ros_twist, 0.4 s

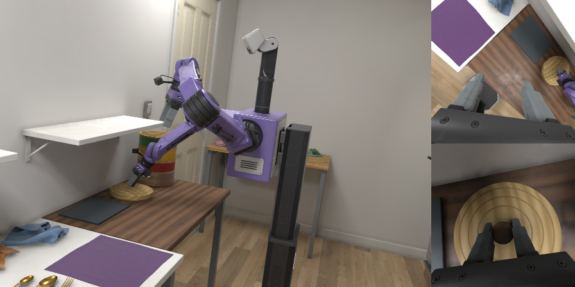R 661 -125 867, 53 -2 -85, -3 -100 1, 33. L 367 235 1249, 30 5 -95, 55 -82 13, 64. Base. Camera -199 1618 1457, 25 -95 -18, -96 -27 11

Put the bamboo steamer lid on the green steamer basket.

right_twist: {linear: {x: -0.005, y: 0.000, z: 0.012}, angular: {x: 0.00, y: 0.00, z: 0.00}}
right_gripper: {position: 0.000}
left_twist: {linear: {x: 0.000, y: 0.000, z: 0.000}, angular: {x: 0.00, y: 0.00, z: 0.00}}
left_gripper: {position: 0.064}
cmd_vel: {linear: {x: 0.000, y: 0.000}, angular: {z: 0.000}}
